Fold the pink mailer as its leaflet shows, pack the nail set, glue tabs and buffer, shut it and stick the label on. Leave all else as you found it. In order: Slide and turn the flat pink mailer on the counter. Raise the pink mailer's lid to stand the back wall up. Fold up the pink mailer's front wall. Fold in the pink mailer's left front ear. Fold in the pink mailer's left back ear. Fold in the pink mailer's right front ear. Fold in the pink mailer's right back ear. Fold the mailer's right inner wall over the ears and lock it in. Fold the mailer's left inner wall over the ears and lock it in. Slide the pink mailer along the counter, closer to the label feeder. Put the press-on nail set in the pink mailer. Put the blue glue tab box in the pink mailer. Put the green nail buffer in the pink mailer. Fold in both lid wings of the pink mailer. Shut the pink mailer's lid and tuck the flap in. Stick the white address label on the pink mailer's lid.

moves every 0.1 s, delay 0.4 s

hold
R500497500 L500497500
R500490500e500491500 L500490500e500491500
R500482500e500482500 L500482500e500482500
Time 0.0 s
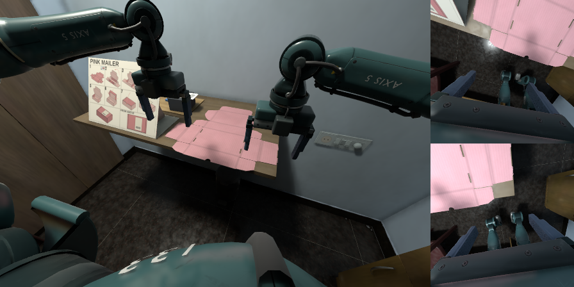C541 R538569317500600500596500472110e601525279 L467557336500600500596500473110e401515304

R500479500e500478500 L500479500e500478500
R500482500e500480500 L500481500e500480500
R500487500e500485500 L500487500e500485500
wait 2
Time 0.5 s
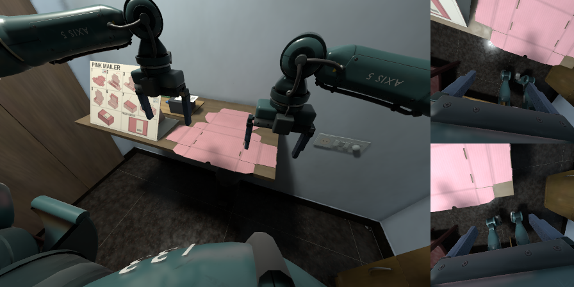C541 R538568318500600500596500472110e601525279 L467557337500600500596500473110e401514304

hold
hold
hold
B501498503
B505494510
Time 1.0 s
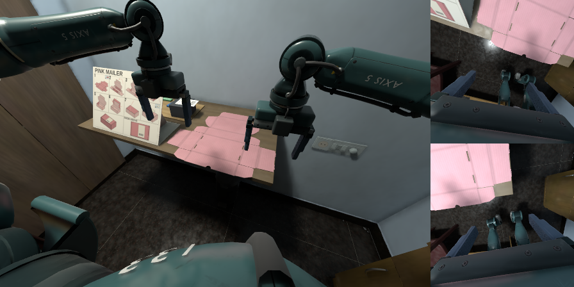C541 R538568317500600500596500472110e601525279 L467557336500600500596500473110e401514304

B510488520
B515482529
B519477537
B522473544
B525470549
B527468553
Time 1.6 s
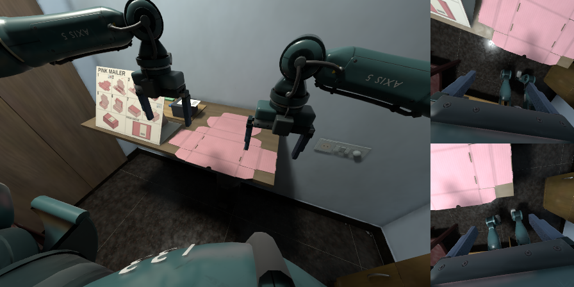C541 R538568317500600500596500472110e602525281 L467557337500600500596500473110e402514304

B529467556
B530466558
L500500500 B529466557
B528468555
B526470551
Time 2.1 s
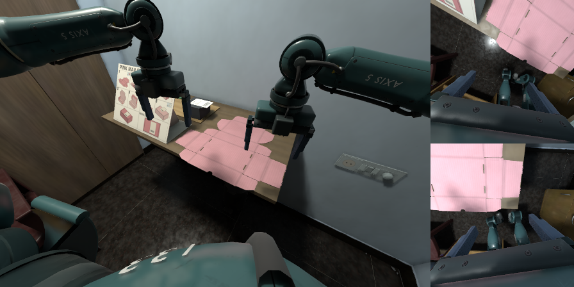C541 R538568317500600500596500472110e602525282 L467557337500600500596500473110e402514303

B523473545
B519477538
B515482531
B511486523
B506492514
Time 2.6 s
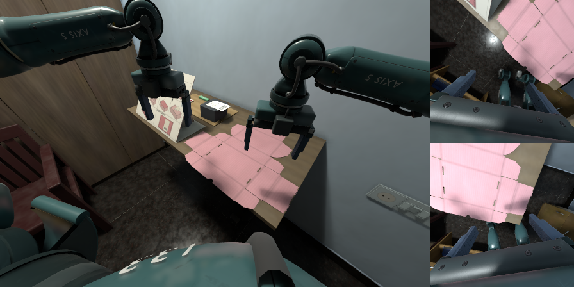C541 R538568317500600500596500472110e602525281 L467557336500600500596500473110e402514303

hold
hold
hold
hold
hold
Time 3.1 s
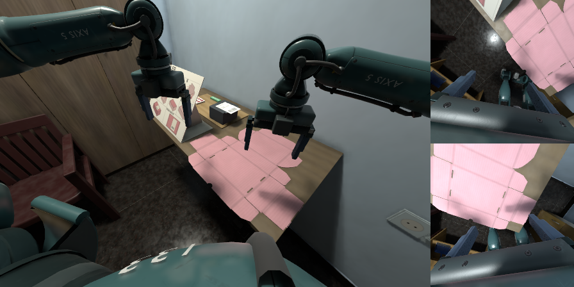C541 R538568317500600500596500472110e600525279 L467557336500600500596501473110e401514304

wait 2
R499500500
R497501499500501502500
R493501498499504504500
R489501497498506507500e502501499
R484501496497508510500e501499499
